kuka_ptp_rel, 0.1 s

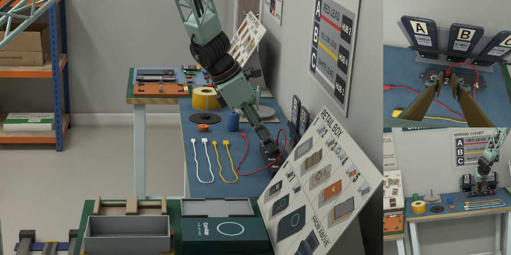R joints -42 53 100 95 -21 -58, 807 536 59, 54 0 -84, -1 -100 0, 26. Torso joints 156. Camera 446 -1164 738, 7 93 -35, 100 -7 2

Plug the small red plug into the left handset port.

; hold
